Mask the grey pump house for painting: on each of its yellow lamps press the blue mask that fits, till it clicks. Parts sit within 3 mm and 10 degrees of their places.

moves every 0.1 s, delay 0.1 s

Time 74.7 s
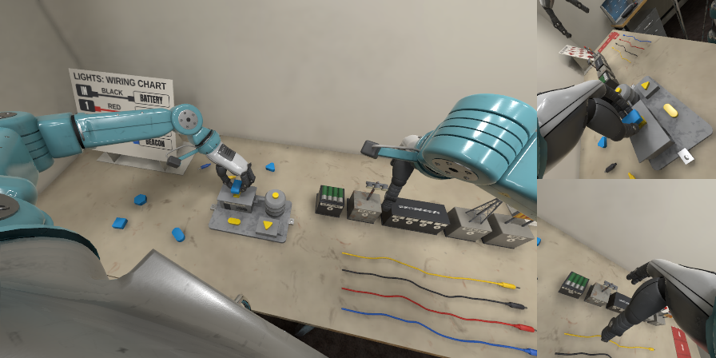C552 R560587316500600500549500587096t515488623i521606624m504606625e606556252 L477628344500600500403500523018t515470624i521437625m504436625e399560313 E529552

L492500490500498500500 B507506489
L494500491500498500500 B506504491
L496500492 B504503492
L496500495500499500500 B503503494
L497500496 B502502497
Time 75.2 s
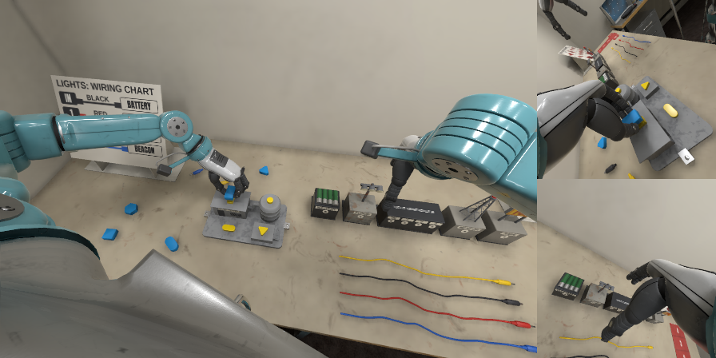C551 R561587318500600500548500588096t515488623i521606624m504606625e607557255 L475628341500600499402500519018t515470624i521437625m504436625e395557311 E529552

hold
hold
hold
hold
hold
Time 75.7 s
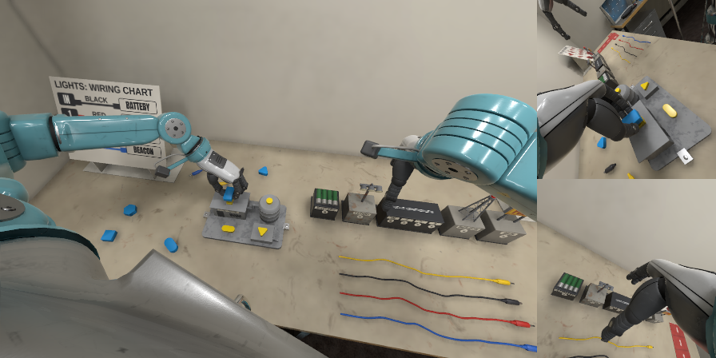C551 R561587319500600500548500588096t515488623i521606624m504606625e607557255 L474628340500600499402500518018t515470624i521437625m504436625e394557311 E529552

L500501500
L500502500
L500504500
L500505501t500488497
L500505501
L500505500
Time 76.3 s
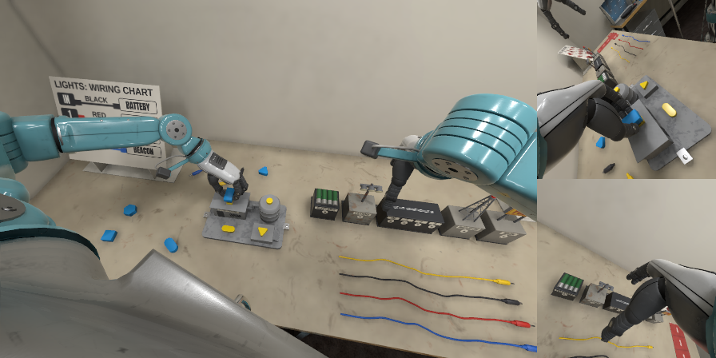C551 R561587318500600500548500588096t515488623i521606624m504606625e607557255 L474630340500600499402500518018t515470624i521437625m504436625e395557311 E529552

L501504500500499500500
L501503500
L500502500
hold
hold
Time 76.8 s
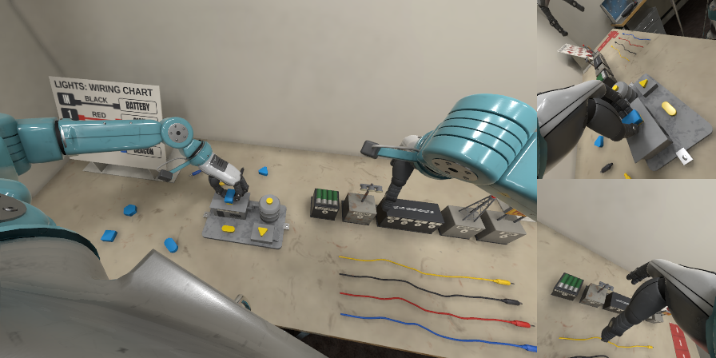C551 R561587318500600500548500588096t515488623i521606624m504606625e607557255 L474632340500600499402500517018t515470624i521437625m504436625e395558311 E529552

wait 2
L499501500
hold
L499501500
L500501499
hold
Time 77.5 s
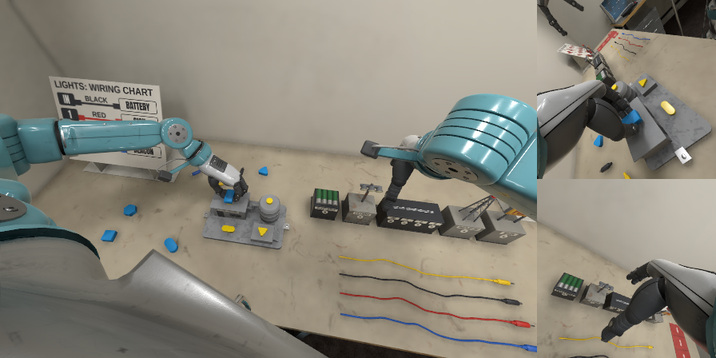C551 R561587318500600500548500588096t515488623i521606624m504606625e607557255 L474632340500600499402500517018t515470624i521437625m504436625e395558311 E529552

L500502499
L500502500
L500502500
Lt502487496m501503499
L499502500
L500502500
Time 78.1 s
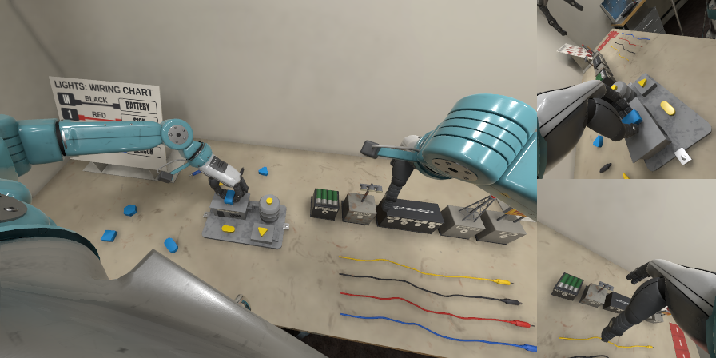C551 R561587318500600500548500588096t515488623i521606624m504606625e607557255 L474633340500600499402500517018t515470624i521437625m504436625e395558311 E529552

L500503500
hold
hold
L499501500
hold
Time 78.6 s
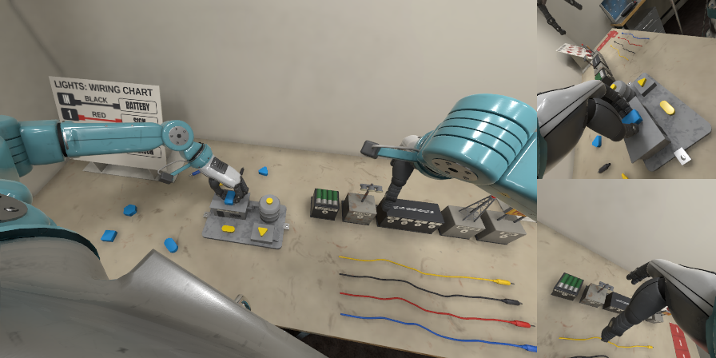C551 R561587318500600500548500588096t515488623i521606624m504606625e607557255 L474633340500600499402500517018t515470624i521437625m505436625e395559311 E529552

L499502500
hold
L500502500
L500502501
hold
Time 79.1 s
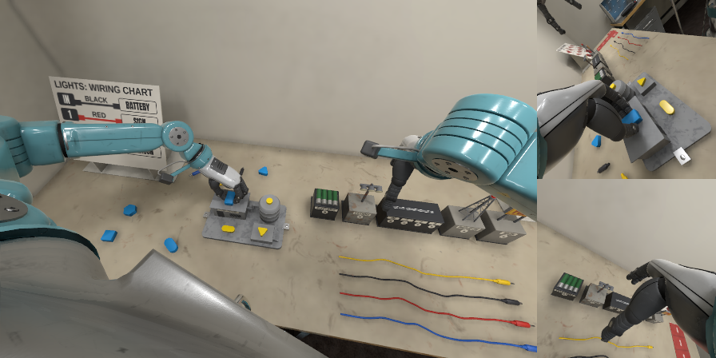C551 R561587318500600500548500588096t515488623i521606624m504606625e607557255 L474634340500600499402500517018t515470624i521437625m505436625e395559311 E529552

L499502501
hold
L500500500
hold
hold
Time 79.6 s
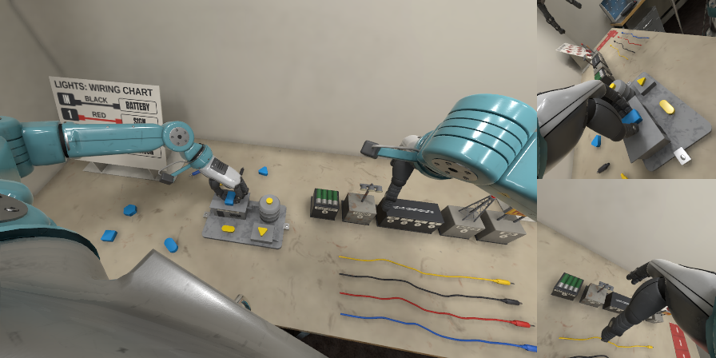C551 R561587319500600500548500588096t515488623i521606624m504606625e607557255 L474634340500600499402500517018t515470624i521436625m505436625e396559311 E529552

hold
hold
Lt502488497
hold
L499500500
hold
hold
L499499500
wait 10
L500499499
hold
L501499500
hold
hold
hold
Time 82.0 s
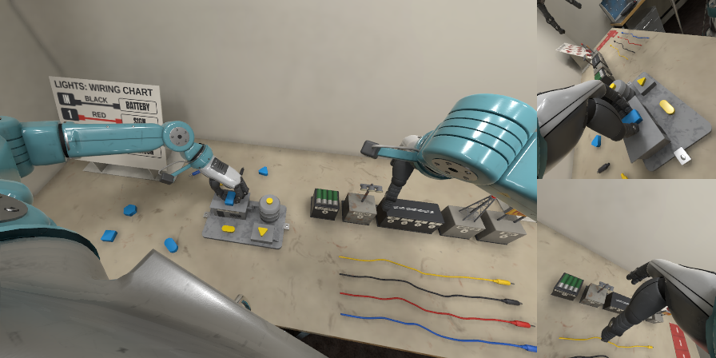C551 R561587318500600500548500588096t515488623i521606624m504606625e607557255 L474634340500600499402500517019t516471625i521436625m505436625e396559311 E529552

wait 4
Lt501494499i500505499m500502500
L500500500t500499500i500499500m500500501
Lt500501500m500499500
Lt500501500i500498500m500498500
Lt500502500i500498500m500497500
Lt500502500i500497500m500497500
Lt500507500i500494500m500494500
Lt500506500
hold
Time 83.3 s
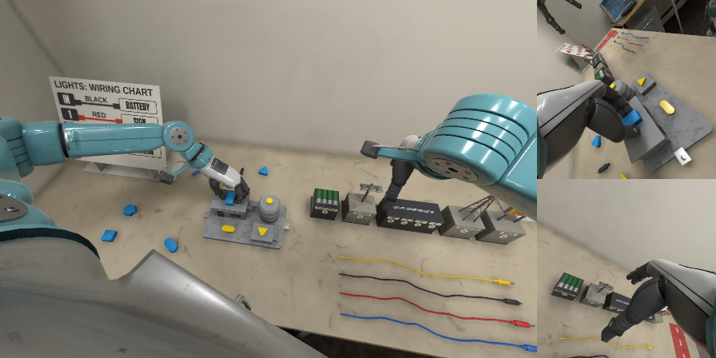C551 R561587318500600500548500588096t515488623i521606624m504606625e607557255 L474634340500600499402500517031t515476625i521430625m505430626e396559311 E529552

Lm499499500
Li500499500
Lt500501500i500498500m499498500
Lt500503500i500497500m500497500
L500498500t500502500i500498500m500498500
L500494500t500504500i500496500m500496500
L500490500t500502500i500498500m500498500
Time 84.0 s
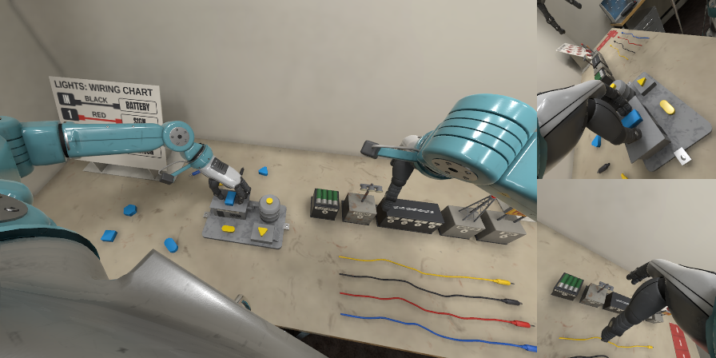C551 R561587318500600500548500588096t515488623i521606624m504606625e607557255 L474634340500600499402500517039t515481625i521426625m504426626e396559311 E529552

L499486499t500505500i500496500m500495500
L499484499i500497500
L500489499
hold
hold
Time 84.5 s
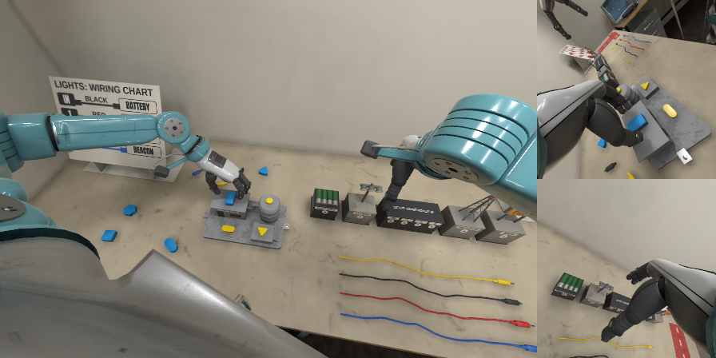C551 R561587318500600500548500588096t515488623i521606624m504606625e607557255 L474627340500600499402500517049t515485625i521421625m504420626e394556311 E529552

hold
L497499498500502500500t500501500i500499500
L494497496500505500500t500502500i500498500m500499500
L488494491500508500500
L481493487500511500500t500502500i500498500m500498500
L474495482500512500500
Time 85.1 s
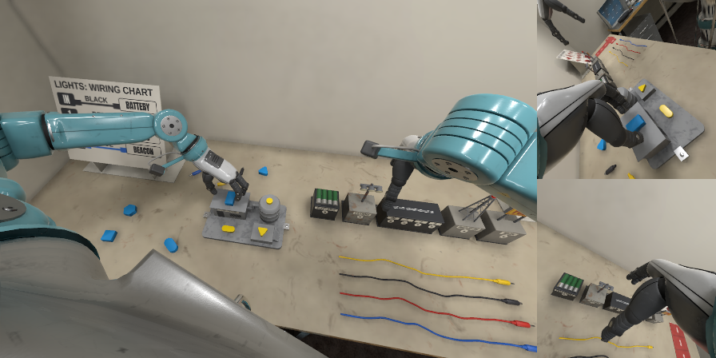C551 R561587318500600500548500588096t515488623i521606624m504606625e607557255 L471626338500600500403500524052t515487625i521419625m504420626e393554310 E529552

L469498479500512500500t500502500i500498500m500498500
L467501478500511500500
L467503478500511500500t500502500i500498500m500498500
L466505478500512500500
L466506477499512501500t500502500i500498500m500498500
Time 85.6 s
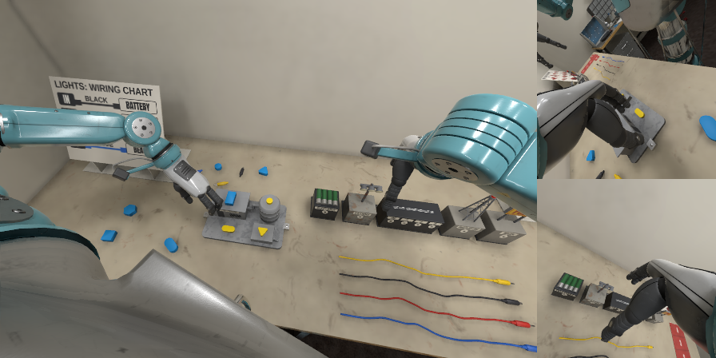C551 R561587318500600500548500588096t515488623i521606624m504606625e607557255 L456625327500600500410500544057t515489625i521417625m504417626e386543303 E529552

L466506477499512501500
L467508478500512500500m500498500
L470514480500511500500i500499500
L475519483500511500500
L484524489500512500500
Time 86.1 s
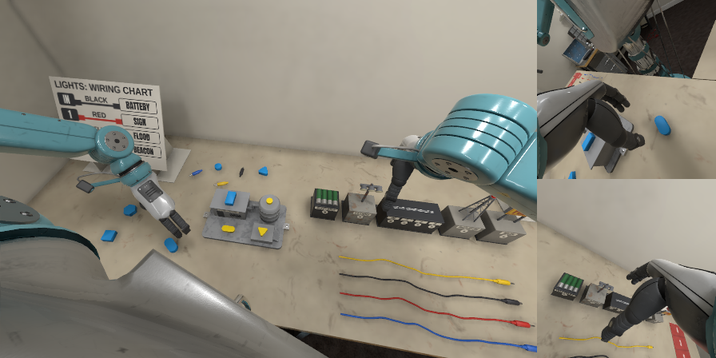C551 R561587318500600500548500588096t515488623i521606624m504606625e607557255 L438630316500600500421500562061t515491625i521415625m504415626e383534298 E529552

L493525495500512501500
L498520499500509501500
L500512500500506500500
L500506500500503500500
hold
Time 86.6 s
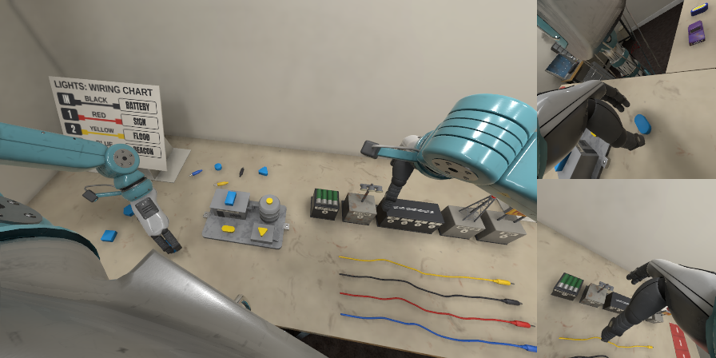C551 R561587318500600500548500588096t515488623i521606624m504606625e607557255 L434640313500600501433500574061t515491625i521415625m504414626e384541300 E529552

hold
hold
L500502500i500501500m500501500
L499505500t501499500i500502500m500502500
L499509499t501497500i500503500
L499512499t500499500i500502500m500502500
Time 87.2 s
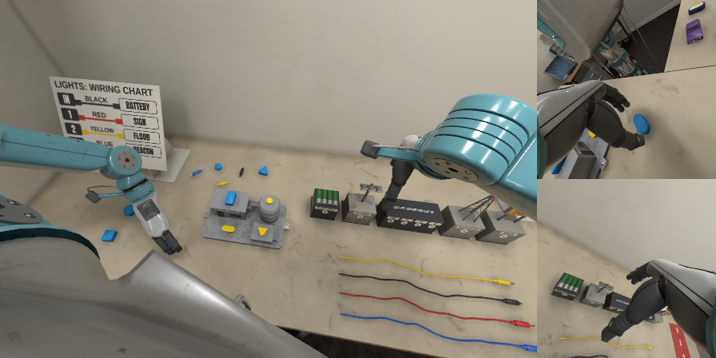C551 R561587318500600500548500588096t515488623i521606624m504606625e607557255 L434642313500600500434500575060t515491625i521416625m504415626e384543301 E529552

L500513499t500498500i500502500
L500512499t500500499i499500500
L500509499i500499500
L500507500i500499500
hold
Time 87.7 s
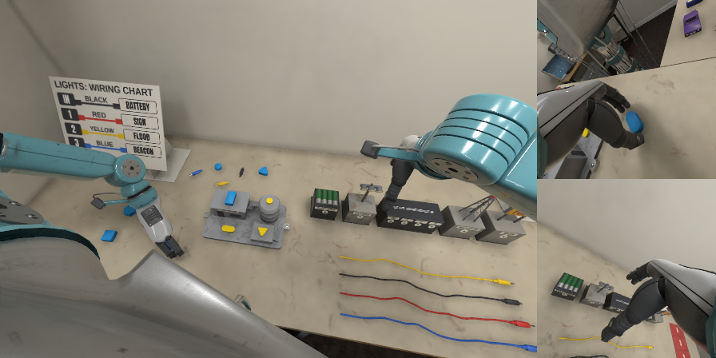C551 R561587318500600500548500588096t515488623i521606624m504606625e607557255 L434648312500600500434500575056t515489624i521418625m504417626e385547302 E529552

L500501500t500500501
hold
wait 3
L499501499
hold
L499501499
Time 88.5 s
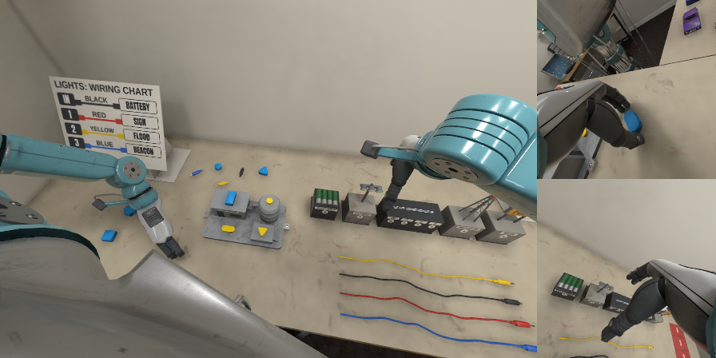C551 R561587318500600500548500588096t515488623i521606624m504606625e607557255 L434649312500600500434500575057t515489625i521417625m504417626e385547302 E529552

hold
L500501500
L500502500
hold
hold
hold
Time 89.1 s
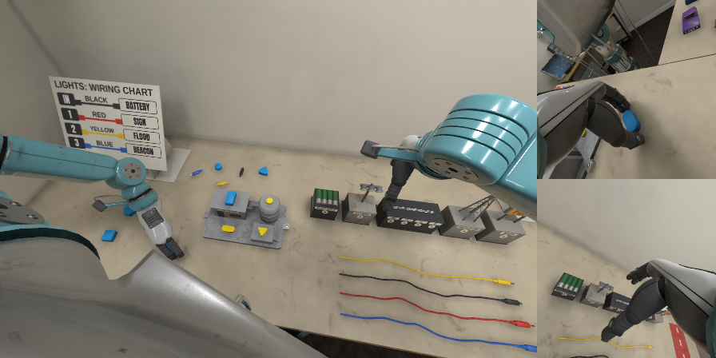C551 R561587318500600500548500588096t515488623i521606624m504606625e607557255 L433649312500600500434500575056t515489625i521417625m504417626e385548302 E529552

hold
Lt500499500i500501500m500501500
Lt500495499i500504500m500503499
L501500501t500499500i500501500m500501500
Lt500494500i500504500m500503500
Lt500501500i500501500m500501500
hold
Lt500502500i500499500
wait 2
Lt500494500i500506500m500506500
Lt500489500i500511500m500511500
Lt500496500i500502500m500501500
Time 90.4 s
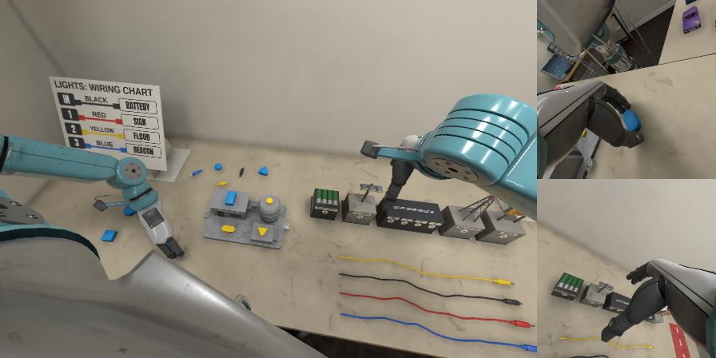C551 R561587318500600500548500588096t515488623i521606624m504606625e607557255 L434649312500600500434500575050t515486625i521421625m504421625e386548302 E529552

Li500501500m500501500
Lt500497499i500503499m500502499
Lt500492498i500508499m500505499
Lt501487498i500510499m500506499
Lt501487498i500508499
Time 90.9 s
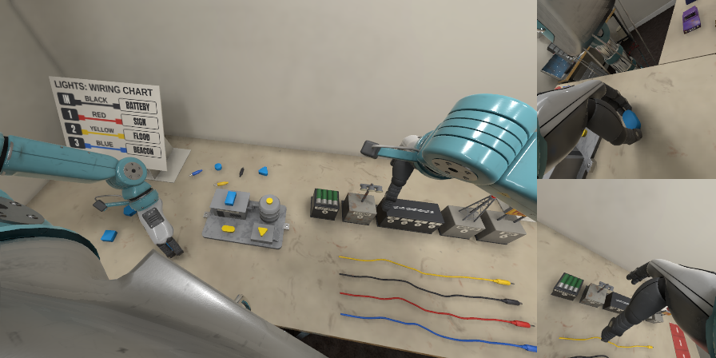C551 R561587318500600500548500588096t515488623i521606624m504606625e607557255 L434649312500600500434500575038t515480624i521427625m504427625e386548302 E529552

Lt501487498i499508498
Lm501505499
Li499508498
hold
hold
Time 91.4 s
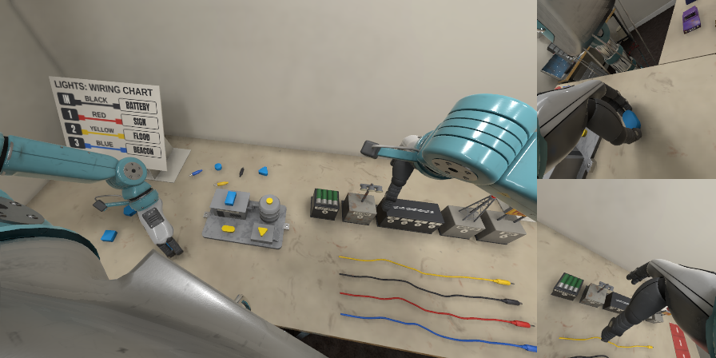C551 R561587318500600500548500588096t515488623i521606624m504606625e607557255 L434649312500600500434500575036t515480624i521428625m504428625e386548302 E529552

L501498499
L501496499
L500491500500499500500
L501486501500496500500
L507483502500492500500
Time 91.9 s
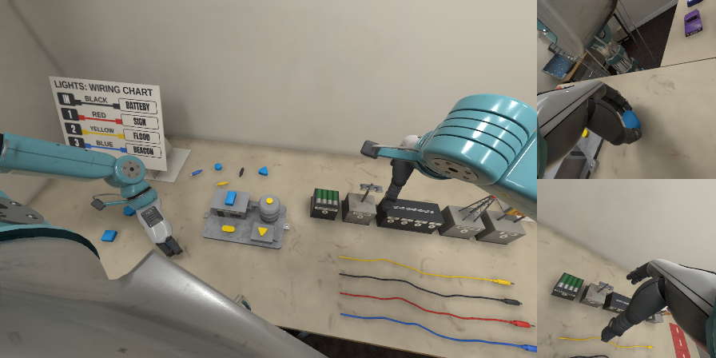C551 R561587318500600500548500588096t515488623i521606624m504606625e607557255 L434647312500600500433500574036t515480624i521429625m504428625e385547302 E529552

L514483502500489500500
L520486503500487500500
L524489503500486500500
L526491503499486500500
L526493504500486499500
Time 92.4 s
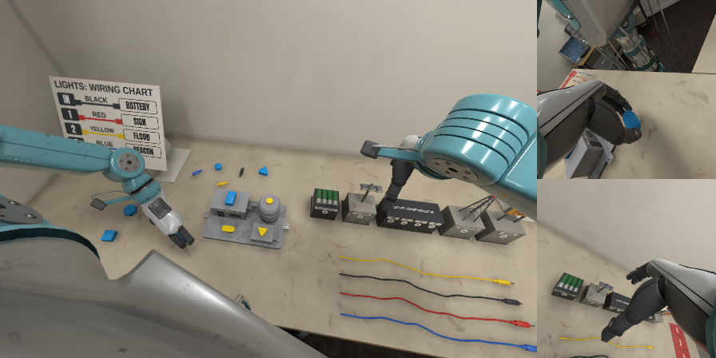C551 R561587318500600500548500588096t515488623i521606624m504606625e607557255 L443639313499600500419499558036t515480624i521429625m504428625e384542301 E529552

L527494505500486499500
L528495506500486500500
L528496507500486500500
L527497508500486500500
L527498509500487500500
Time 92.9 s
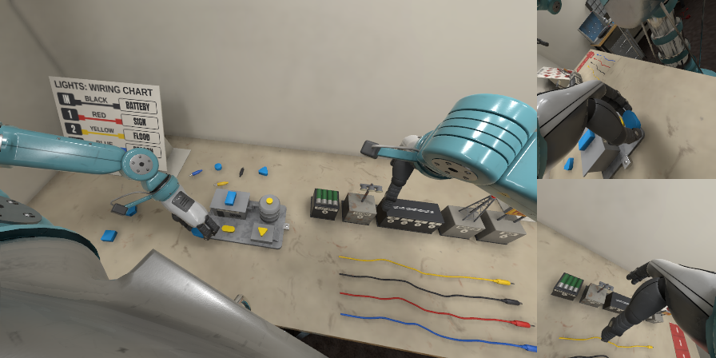C551 R561587318500600500548500588096t515488623i521606624m504606625e607557255 L457637316499600500407499536036t515480624i521429625m504428625e385545302 E529552

L526499511500489500500
L525501512500493499500
L522504511
L516509508500499500500
L510511505
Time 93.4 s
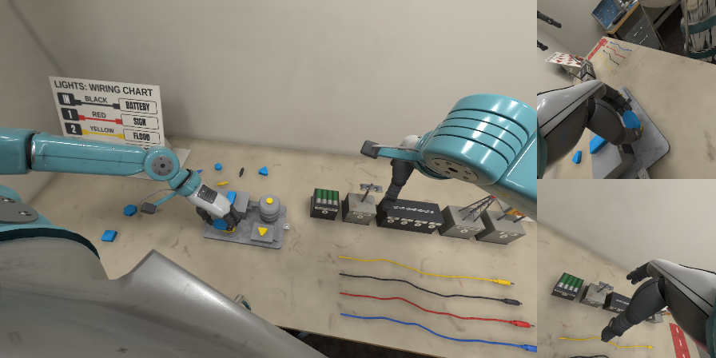C551 R561587318500600500548500588096t515488623i521606624m504606625e607557255 L470637322500600499403500523036t515480624i521429625m504428625e389554306 E529552

L506509503
L503506501e504503504
L501503500
hold
L500500500
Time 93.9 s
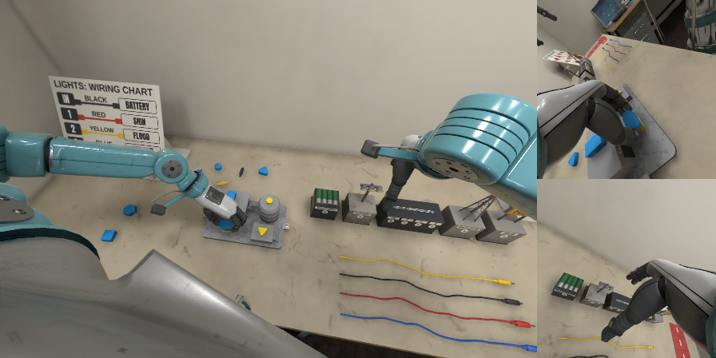C551 R561587318500600500548500588096t515488623i521606624m504606625e607557255 L472641323499600499403500522036t515480624i521429625m504428625e392558308 E529552

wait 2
L500501500
L500502500
L500504501
L500505501
L500506500
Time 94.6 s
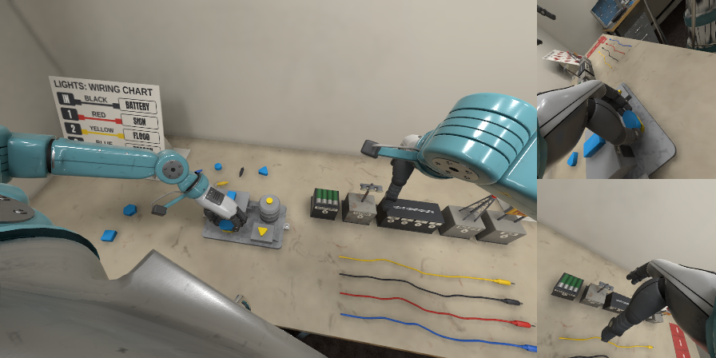C551 R561587318500600500548500588096t515488623i521606624m504606625e607557255 L472642323499600499403500523036t515480624i521429625m504428625e392558308 E529552

L500506500
L500505500
L500503500500499500500
hold
hold
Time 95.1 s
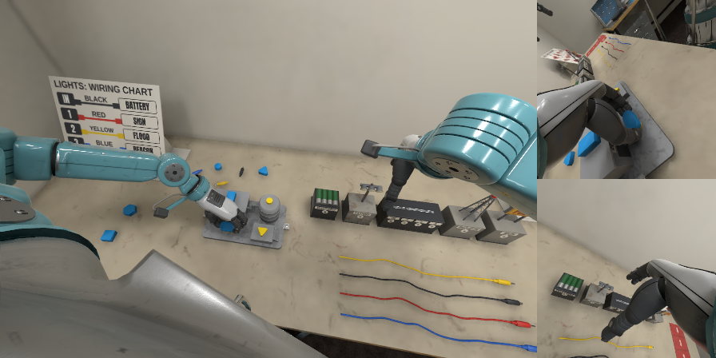C551 R561587318500600500548500588096t515488623i521606624m504606625e607557255 L472644323499600499402500522036t515480624i521429625m504428625e393560308 E529552

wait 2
L500500501
L500501502
hold
L500502500
L499502500
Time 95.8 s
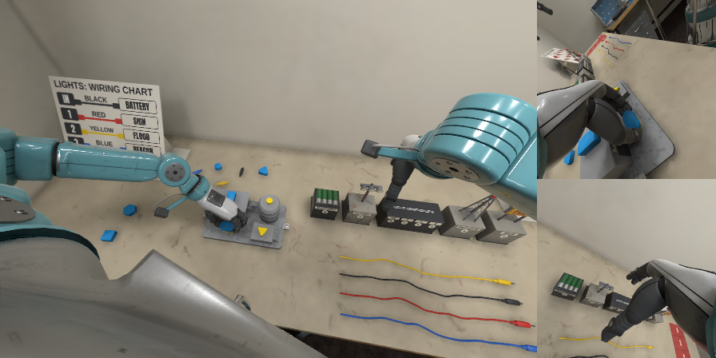C551 R561587318500600500548500588096t515488623i521606624m504606625e607557255 L472645324499600499402500522036t515480624i521429625m504428625e393560308 E529552

L499502500
L500501500
hold
L500502500
hold
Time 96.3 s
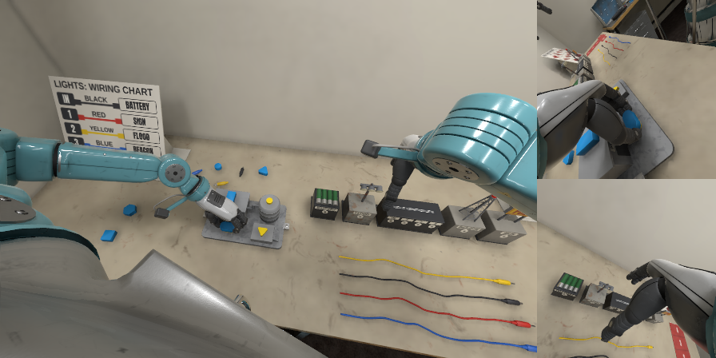C551 R561587318500600500548500588096t515488623i521606624m504606625e607557255 L472645324499600499402500522036t515480624i521429625m504428625e393560308 E529552

L500502500
L500503500
hold
hold
L500501500
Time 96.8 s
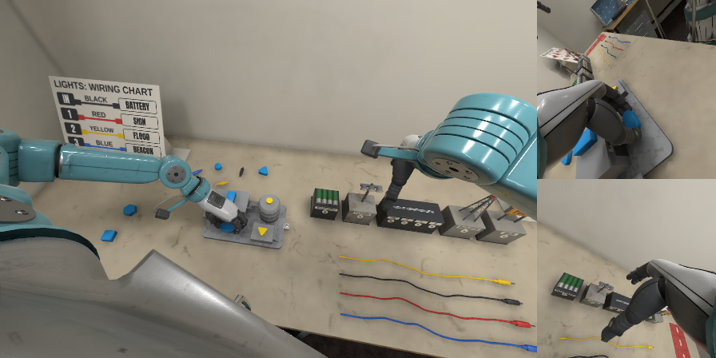C551 R561587318500600500548500588096t515488623i521606624m504606625e607557255 L472646324499600499402500522036t515480624i521429625m504428625e393561308 E529552

L500502500
hold
L500502501
hold
L500502501
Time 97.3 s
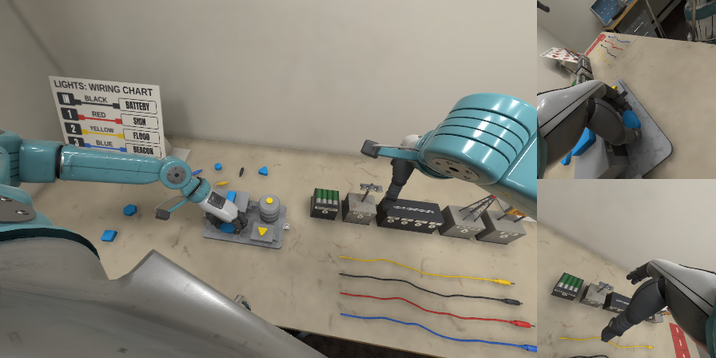C551 R561587318500600500548500588096t515488623i521606624m504606625e607557255 L472647324499600499402500522036t515480624i521429625m504428625e394561308 E529552

hold
L499502501
L499502501
L500502501
L500503501
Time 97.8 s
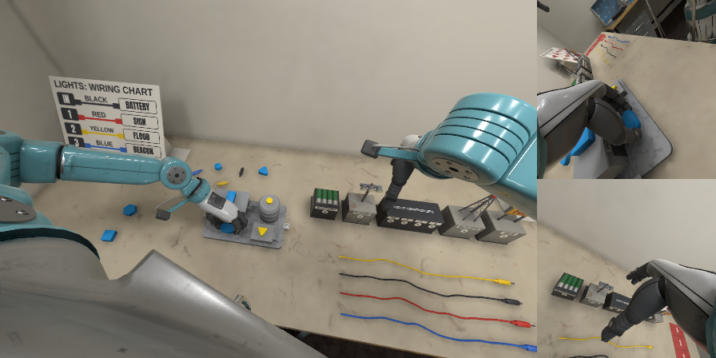C551 R561587318500600500548500588096t515488623i521606624m504606625e607557255 L472647324500600499402500522036t516480624i521428625m504428625e394561308 E529552

L500500500
hold
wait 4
L500500501
hold
L500499501
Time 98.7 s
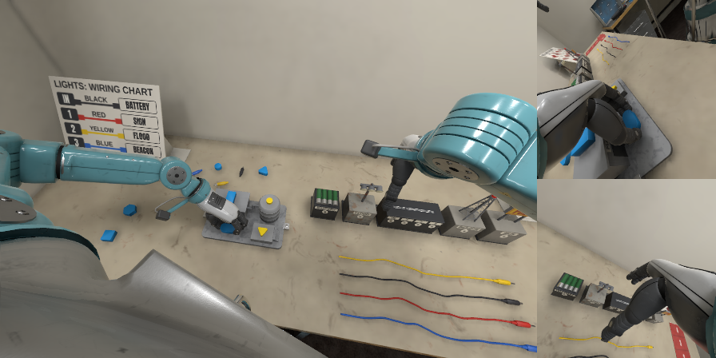C551 R561587318500600500548500588096t515488623i521606624m504606625e607557255 L472647323499600499402500522036t516480624i521428625m504428625e394561308 E529552

hold
L500499501
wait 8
Lt500493499i500504499m500503499
L500500501t500499500i500501500m500501500
Lt500501500i500499500m500499500
Lt500502500i500499500m500498500
Lt500502500i500498500m500497500
Lt500503500i500497500m500497500
Lt500505500i499493500m500494500
hold
Lt499503500
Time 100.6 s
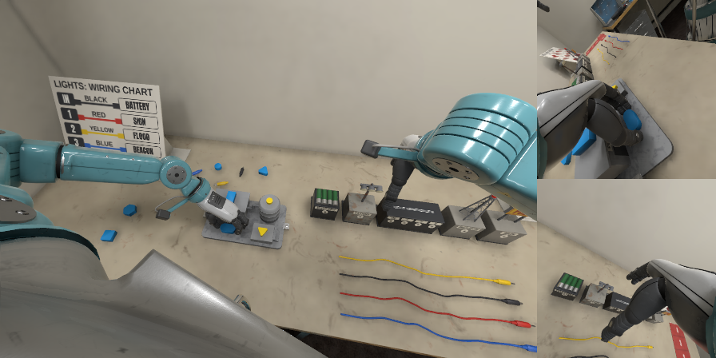C551 R561587318500600500548500588096t515488623i521606624m504606625e607557255 L472647324499600499402500522048t516485624i521422625m504422626e394561308 E529552

Li500499500
hold
Lt500502500i500498500m500498500
hold
L500498500m500498500
L500493500
L500487500
L500480500
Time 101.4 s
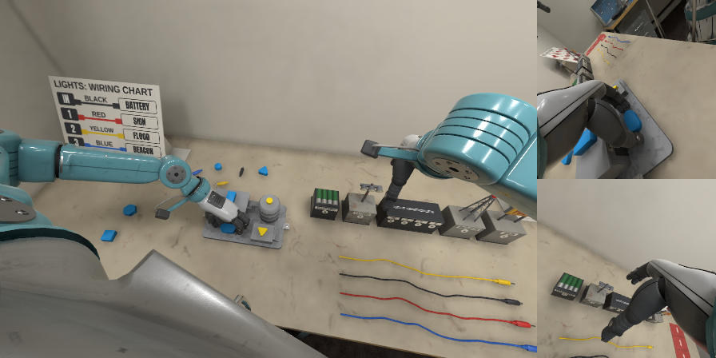C551 R561587318500600500548500588096t515488623i521606624m504606625e607557255 L472646324499600499402500522055t515488625i521418625m504418625e393561308 E529552

L500477500
L500484500
L500494500
hold
hold
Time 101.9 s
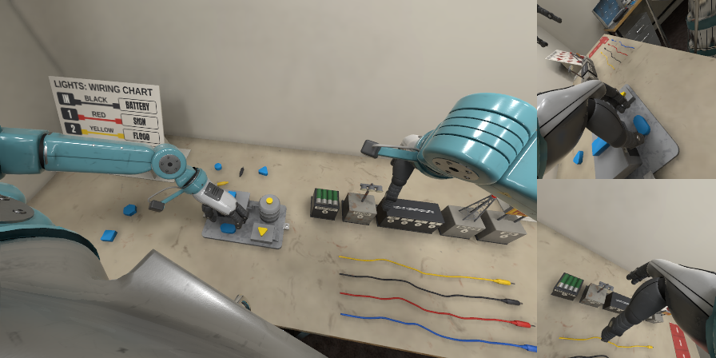C551 R561587318500600500548500588096t515488623i521606624m504606625e607557255 L472638324499600499402500522055t515489624i521418625m504418625e391556307 E529552

L501497500i500501500
L501492500t500499500m500501500
L500485500
L500478500
L501471503i500501500
L504467509500499500500
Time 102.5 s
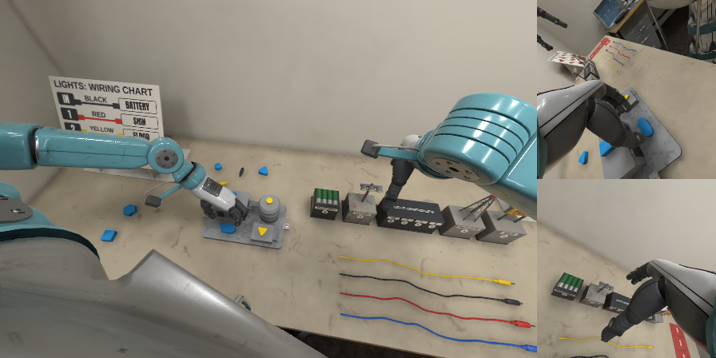C551 R561587318500600500548500588096t515488623i521606624m504606625e607557255 L472632324499600499402500522054t515488625i521418625m504419625e390553307 E529552

L509471520500497500500t500496500i500503500m500502500
L514479532500494500500t500498500i500501500m500501500
L517487540500493500500t500496500i500503500m500502500
L518493543500493500500t500499500i500501500m500501500
L518496543500493500500t500501500i501500500
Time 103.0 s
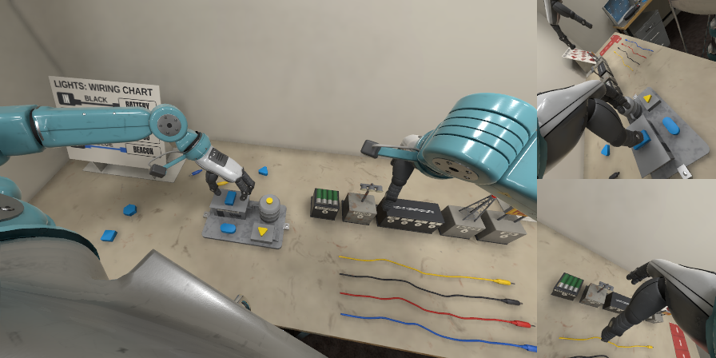C551 R561587318500600500548500588096t515488623i521606624m504606625e607557255 L478619336499600499401499515050t515485625i521421625m504420625e393553310 E529552

L519498542500493500500t500501500i500499500
L519501542501493500500e526513518
L519504543501492500500t500499500i500501500m500501500
L518506543501492500500i500501500
L518509542501493500500
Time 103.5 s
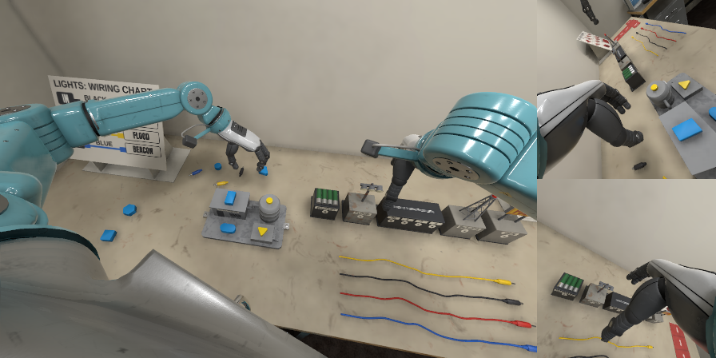C551 R561587318500600500548500588096t515488623i521606624m504606625e607557255 L487618358499600499400499502049t515485625i521421625m504421625e407562320 E529552

L518515539501493500500
L516523535501493500500
L511531525501493500500
L505535514501493500500
L501533505501494500500
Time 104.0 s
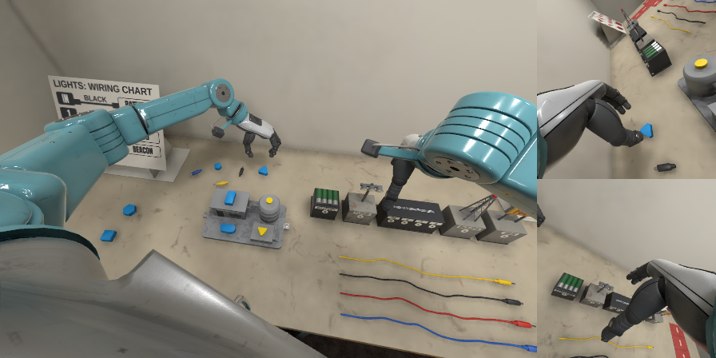C551 R561587318500600500548500588096t515488623i521606624m504606625e607557255 L495628377500600498401500489048t515485625i521422625m504421625e424569326 E529552

L500527501
L500518500501498500500
L500511500
L500505500501500500500
L500502500
